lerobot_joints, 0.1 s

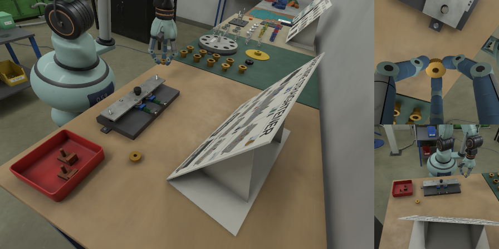R joints -21 -5 131 -5 45 -150, 281 111 88, 0 0 -100, -100 10 0, 24, tips 0 -20 146, 16 9 146, -19 11 146. Torso joints 224. Base. Camera 650 -495 423, -26 68 -68, 88 45 12
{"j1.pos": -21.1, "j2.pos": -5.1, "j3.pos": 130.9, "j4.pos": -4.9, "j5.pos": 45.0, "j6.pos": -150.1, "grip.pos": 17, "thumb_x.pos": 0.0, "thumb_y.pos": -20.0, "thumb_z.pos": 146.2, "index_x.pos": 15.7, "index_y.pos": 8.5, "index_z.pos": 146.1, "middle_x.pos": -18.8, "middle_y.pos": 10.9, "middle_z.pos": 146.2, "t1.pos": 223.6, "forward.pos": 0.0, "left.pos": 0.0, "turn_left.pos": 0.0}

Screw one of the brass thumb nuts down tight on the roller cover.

{"j1.pos": -12.6, "j2.pos": -5.6, "j3.pos": 130.7, "j4.pos": -3.2, "j5.pos": 45.5, "j6.pos": -160.2, "grip.pos": 6, "thumb_x.pos": 0.0, "thumb_y.pos": -5.9, "thumb_z.pos": 139.8, "index_x.pos": -1.3, "index_y.pos": -0.5, "index_z.pos": 137.0, "middle_x.pos": -0.6, "middle_y.pos": 0.5, "middle_z.pos": 135.8, "t1.pos": 223.6, "forward.pos": -0.1, "left.pos": 0.0, "turn_left.pos": 0.0}
